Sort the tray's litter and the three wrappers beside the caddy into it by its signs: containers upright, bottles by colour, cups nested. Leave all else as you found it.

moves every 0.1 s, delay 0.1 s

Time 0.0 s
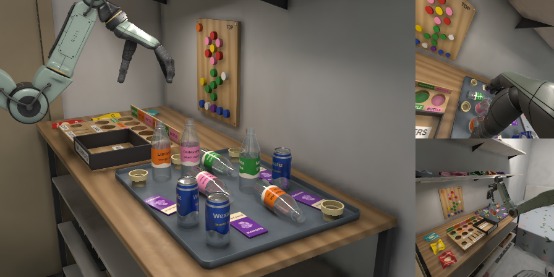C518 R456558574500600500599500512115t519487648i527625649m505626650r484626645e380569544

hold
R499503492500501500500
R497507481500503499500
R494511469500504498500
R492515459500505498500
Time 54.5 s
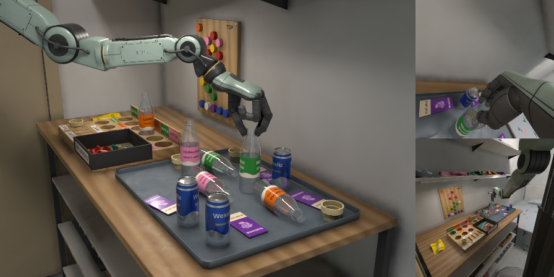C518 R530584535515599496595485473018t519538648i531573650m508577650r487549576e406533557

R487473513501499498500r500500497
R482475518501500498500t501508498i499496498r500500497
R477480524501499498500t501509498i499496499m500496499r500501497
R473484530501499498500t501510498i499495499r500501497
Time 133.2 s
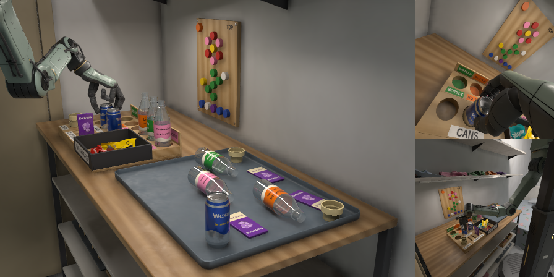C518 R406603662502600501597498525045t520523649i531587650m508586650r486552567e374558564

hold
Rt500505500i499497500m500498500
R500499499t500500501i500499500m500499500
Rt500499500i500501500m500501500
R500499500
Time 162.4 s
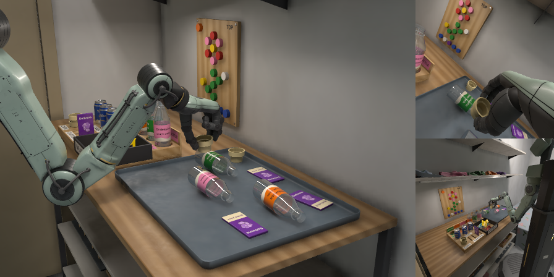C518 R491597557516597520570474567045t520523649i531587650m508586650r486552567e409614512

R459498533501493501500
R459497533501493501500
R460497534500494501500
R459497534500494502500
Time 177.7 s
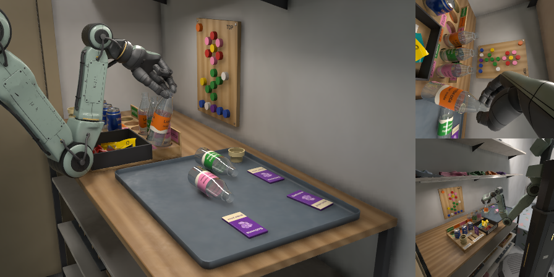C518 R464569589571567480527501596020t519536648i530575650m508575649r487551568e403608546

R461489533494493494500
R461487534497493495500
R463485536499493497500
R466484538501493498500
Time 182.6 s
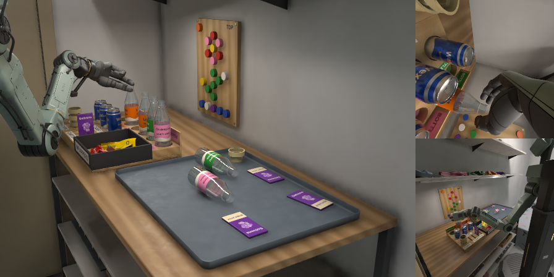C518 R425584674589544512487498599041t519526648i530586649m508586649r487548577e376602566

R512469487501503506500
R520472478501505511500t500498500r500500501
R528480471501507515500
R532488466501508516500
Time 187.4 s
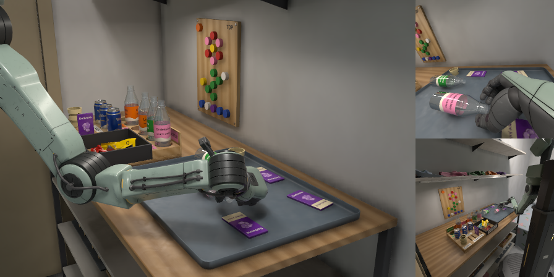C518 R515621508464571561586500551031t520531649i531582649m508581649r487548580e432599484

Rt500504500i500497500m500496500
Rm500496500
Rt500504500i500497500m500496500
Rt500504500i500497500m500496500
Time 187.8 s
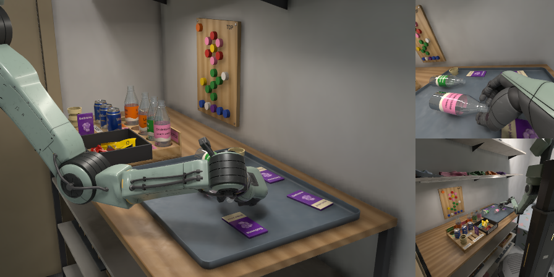C518 R515621508464571560586500551024t520535649i531579649m508577650r487548580e432599484

Rt500499500i500497501m500501500
Ri500497501m500501500
Ri500496501
Ri500494500
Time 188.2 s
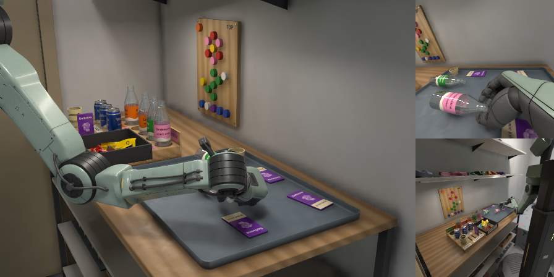C518 R515621508464571560586500551023t520534649i531576650m508577650r487548580e432599484

Rt500503499i499498499m500499499
Rt500508498i499498498m500497499r500500498
Rt501511498i499498499m500496499r500500496
Rt501509498i499496499
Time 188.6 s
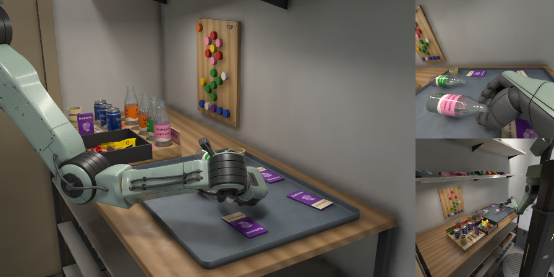C518 R515621508464571560586500551021t519536648i531574650m508576649r487548579e432599484

Rr500500496
Rt501505499r500500497
Rr500500497
Rr500501497
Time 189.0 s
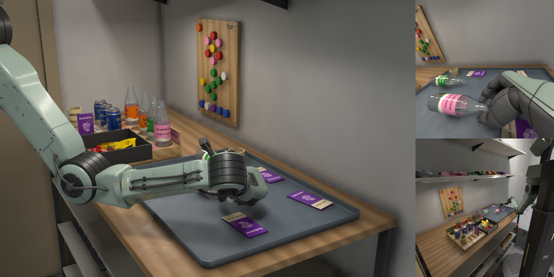C518 R515621508464571560586500551019t520537648i530575650m508576650r487548574e432599484

R500499500r500501497
R500495500
R500490500t500506499i500496499r500501497
R500485500
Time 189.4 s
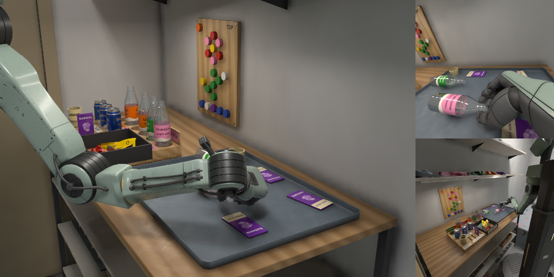C518 R515619508464571560586500551019t520536648i531574650m508575649r487549570e432599484

R500481501
R499475506500500498500r500502499
R497470513499500497500
R494468526497499494500
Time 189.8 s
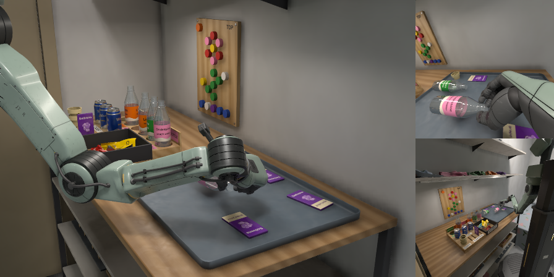C518 R515610510466572560586499550019t519536649i531574650m508575649r487551568e433598485

R492468538496498492500t501508498m500497499
R490471545496497491500t501509498i499496499m500496499
R489474547496497490500m500496498
R489476548495498489500t501510497i499494498m500495498r500500499
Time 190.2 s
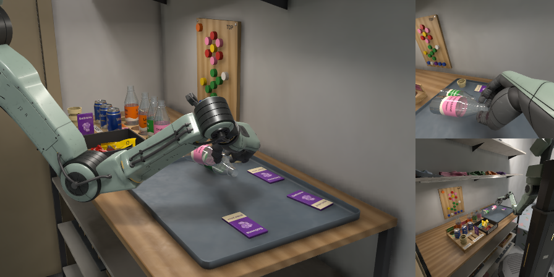C518 R511597526474580554584491553019t519537649i531574650m508575649r487552568e431601494

R488477548495498489500
R488478548496498489500
R488480549496498489500
R488480549495498489500t501508498i499496499
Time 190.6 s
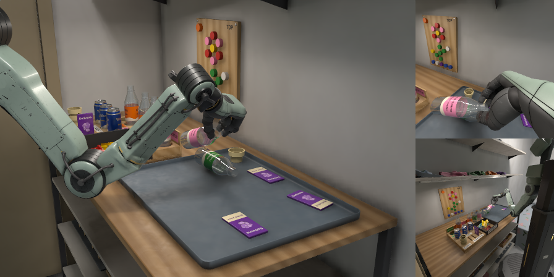C518 R506586550489588546580480557018t519537648i531573650m508575649r487552567e429604505

R487479548495498489500t501509498i499495499
R486480548495498489500t501510498
R485480549495499489500t501508499
R484481549495499490500t501507499i500496499m499497499
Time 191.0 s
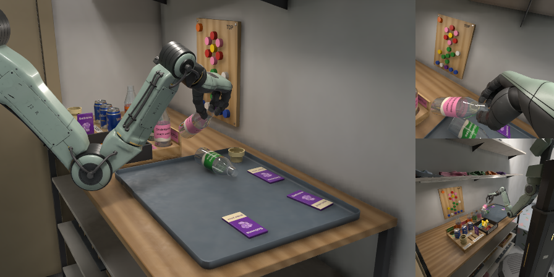C518 R500578572504593537574472561018t519537649i531573650m508575649r487552567e429603518

R483482548494498490500
R480483548493498490500
R478484547494498491500i499497499r500500501
R476485546494497492500
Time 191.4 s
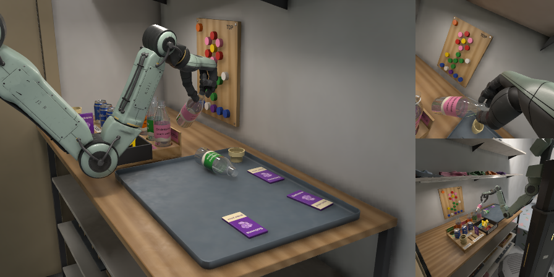C518 R492570593517594528568468566019t520536649i531573650m508575649r487552567e427600534

R474485546493497492500
R473486546492498492500t501508498i499496499m500496499
R472487545492498493500t501507498m500497499
R471487545492498493500i500496499
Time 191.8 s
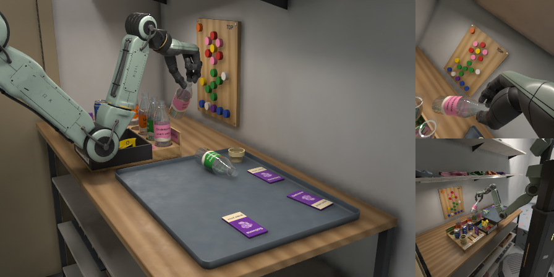C518 R481564613527595518562469572019t520537649i531574650m508575649r487552568e422596552

R471486544492498493500
R470487543492498493500t500507498
R469488543491498493500
R467489542491498494500
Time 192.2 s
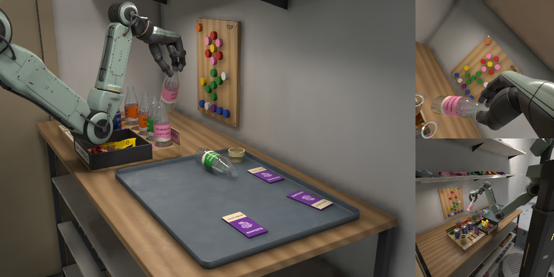C518 R468558632537593506557473578019t520536649i531574650m508575649r487552568e412589569

R465490541490498494500
R462494538488498493500
R458500535487498493500
R457510529485499494500
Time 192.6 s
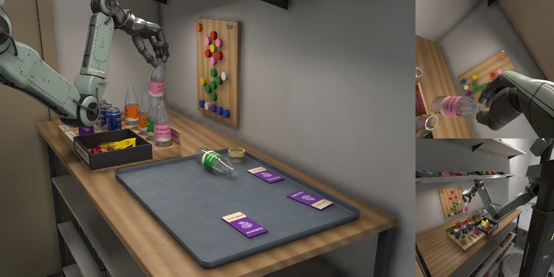C518 R451556648546588490552482583019t519536649i531574650m508575649r487552568e398581583

R459520524484499494500
R466532519485499495500
R476540514487499495500
R487537510491499495500t501508498m500496499
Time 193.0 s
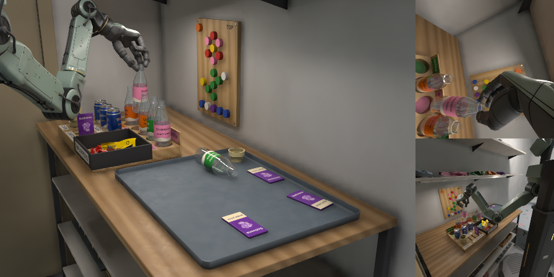C518 R437566656552581472551496586019t519536649i531574650m508575649r487552568e385582586

R495528507495500496500t501507498
R499515503t501508498
hold
Rt500507499
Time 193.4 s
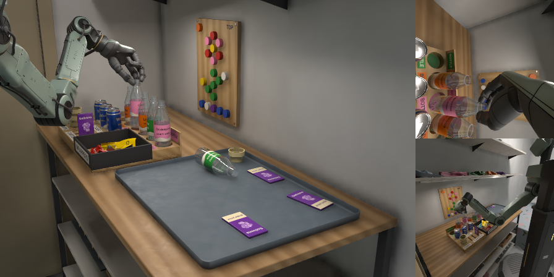C518 R435576658556576467551500586019t520536648i531574650m508575649r487552568e382585584

hold
hold
R499500501501499499500
R499501502502499498500
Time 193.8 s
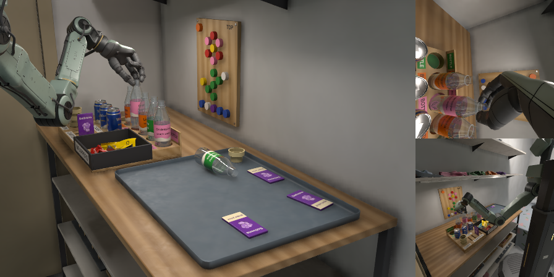C518 R435576658556576467551500586019t520536649i531573650m508574649r487552568e382585583

R499502501
R500503501501500499500
R500505500
R500507500
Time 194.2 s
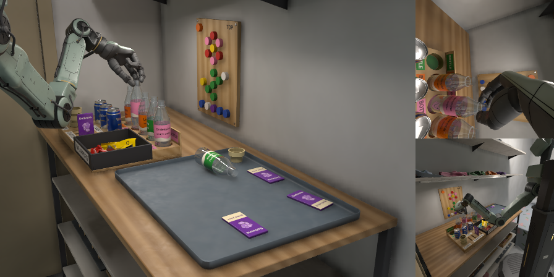C518 R435577659558576469550497587019t520536649i531573650m508574649r487552568e382586582

R500509500
R500512500
R500514500
R500513499
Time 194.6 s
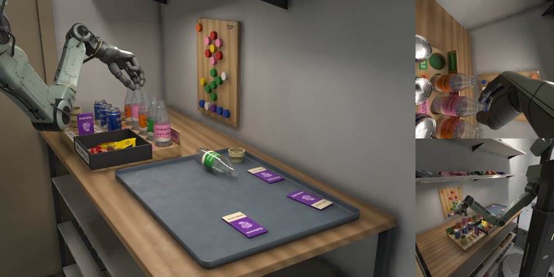C518 R435583659558575469550497587019t520536649i531573650m508574649r487552568e381589580

R500507499
hold
R500500500
hold
Rt501506498i499498499m500497499
R500499500t500502500i500499500m500499500
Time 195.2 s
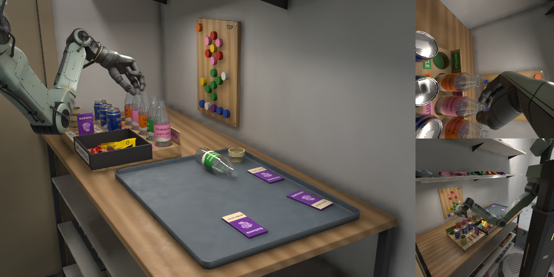C518 R435585659558575469550497587019t519536649i531573650m508574649r487552568e381590579

Rt500499500i500501500m500501500
R500499500
R500498500t500499500i500501500m500501500
Ri500501500m500501500
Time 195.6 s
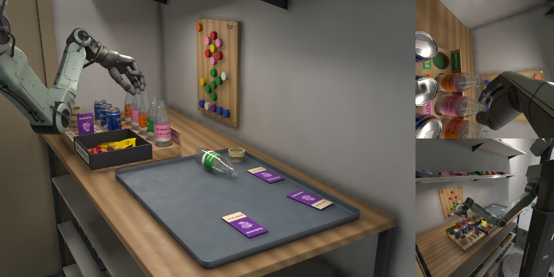C518 R435584659558575469550497587022t519534649i531575650m508576650r487552568e381589579

Rt500497500i500503500m500503500
Rt500494500i500508500m500507500r500499503
Rt500492500i500510500m500510500r500499506
Ri500509499r500499506
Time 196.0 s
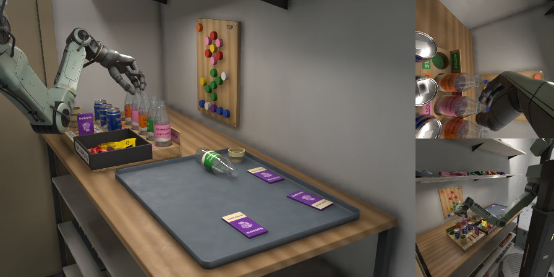C518 R435584659558575469550497587034t519529649i531582650m508582650r487551571e381589580

R500497500r500499506
R500489500r500498505
R504481496501501501500i499500500r500498505
R513474489503501504500t500498499i499502500m500502500
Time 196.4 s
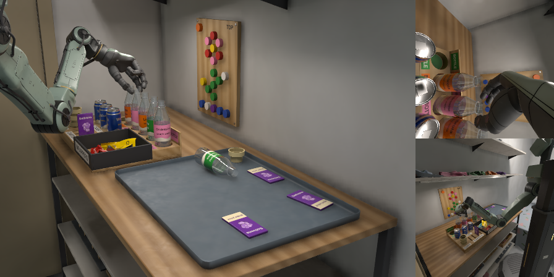C518 R435580658557576470550496586042t519526649i531587649m508587650r487549578e382588581

R524475480505502507500
R536484471507504511500
R543495465508504513500
R544502463509504513500
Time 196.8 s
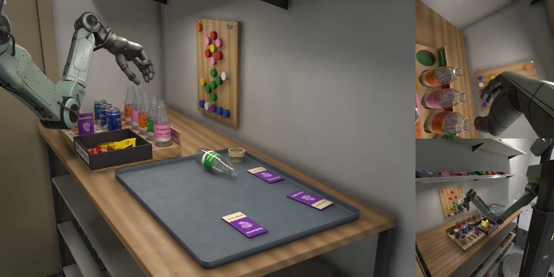C518 R449573647544586476554496584045t519524648i530589649m508589650r487548579e395587579

R543505462509505513500
R542506462509505512500
R541508462509504512500
R541510461510504513500
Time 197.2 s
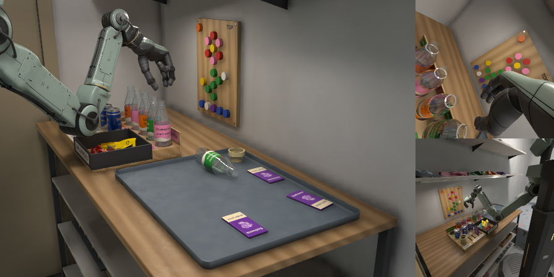C518 R467576631525596487561495579045t519524648i530589649m508589650r487548580e411590568

R540511459510504513500
R537513457510504512500
R534514456511505512500
R531515455511505513500
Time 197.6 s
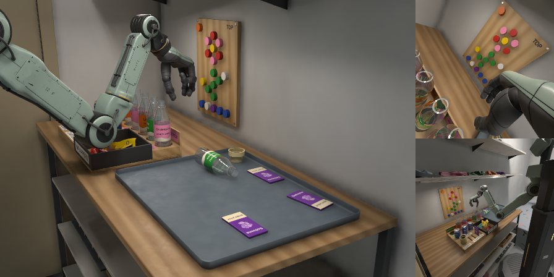C518 R481581615508600500566495575045t519524648i530589649m508589650r487548580e424594551

R530516455511504513500
R529518454511504513500
R529518453512505513500
R528519453512505513500
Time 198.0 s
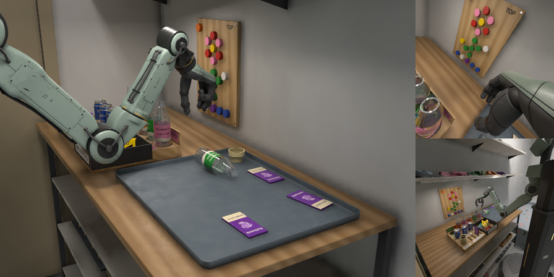C518 R496590593486597520572497569045t519524648i530589649m508589650r487548580e431598533

R527519453512505512500
R526520453513505512500
R526521453513505512500
R526522453512505511500
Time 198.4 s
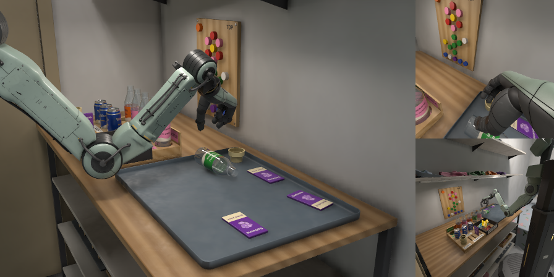C518 R505597575472588537577498564045t519524648i530589649m508589650r487548580e433600516

R526523454511506510500
R525525456511506509500
R522525462509504507500
R516522471506503505500
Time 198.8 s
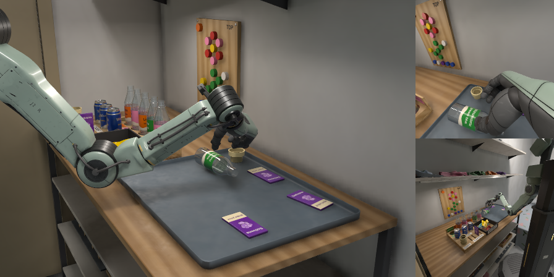C518 R516607556462575555582499557045t519524648i530589649m508589650r487548580e436599504

R510517482503502502500
R504508492
R501501499499501500500
hold
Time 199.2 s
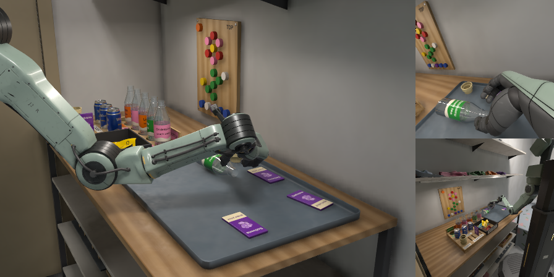C518 R520613549461571559583500556046t519524648i530589649m508589650r487548580e436598502

hold
R499506501
R499511501t500501500m500498500
R500514501t500505500i500496500m500495500
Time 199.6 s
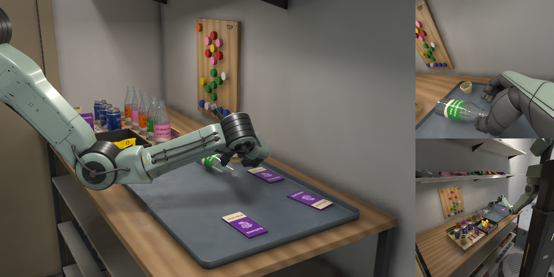C518 R520614550461571558583500555045t519524648i530589649m508589650r487548580e436599502

R500514500
R500513500m500495500
R500512500t500503500i500497500m500495500
R500507500t500503500i500497500m500495500
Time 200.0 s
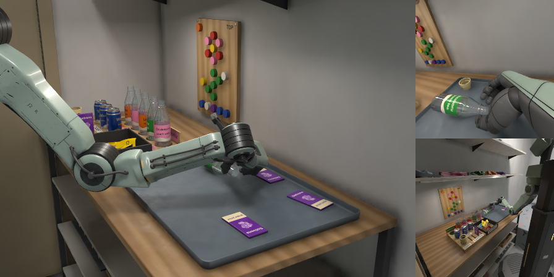C518 R520621550461571558583500555035t519529648i530584649m508582650r487548580e435599502

Ri500497500m500495500
Rt500503500i500497500m500495500
Rt500503500i500497500m500495500
Rt500503500i500497500m500495500
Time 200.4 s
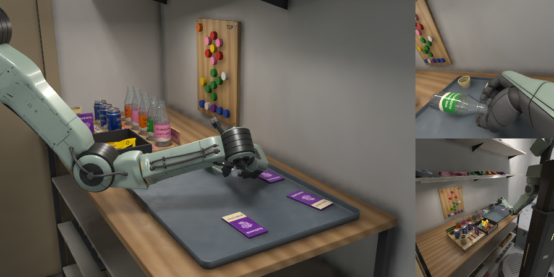C518 R520621550461571558583500555028t519532648i530581649m508576650r487548580e435600502

Rt500503500i500497500m500495500
Rt500499501i500497501m500499500
Rt500499500i500497500
Ri500496500
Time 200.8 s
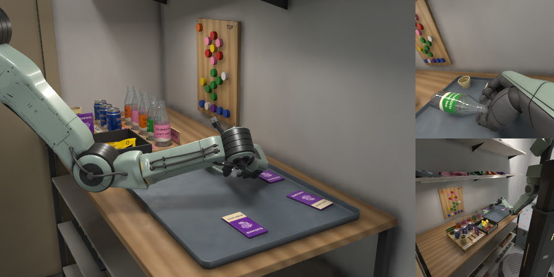C518 R520621550461571558583500555024t519532649i530577650m508573650r487548580e435600502

Ri500495500
hold
Ri500495500
Rt500503500i500499500m500499500
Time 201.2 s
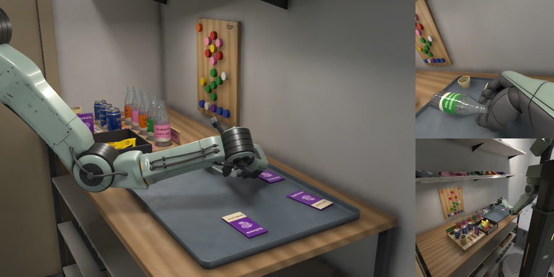C518 R520621550461571558583500555022t519532649i530572650m508574650r487548580e435600502

Rt501507499i500498499m500497499r500500499
Rt501511498i500497498m500495498r500500496
hold
Ri499495499m500495498r500500496
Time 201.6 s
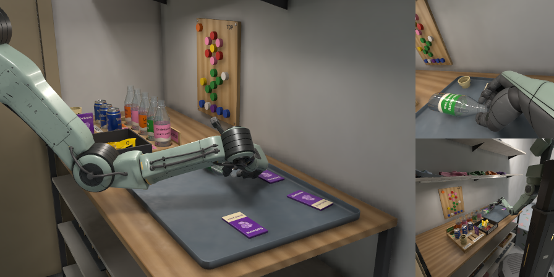C518 R520621550461571558583500555019t520534649i531572650m508573650r487548577e435600502

Rr500500497
Rt500507499i499496499m500496499r500500497
R500499500r500501497
R500495500r500501497
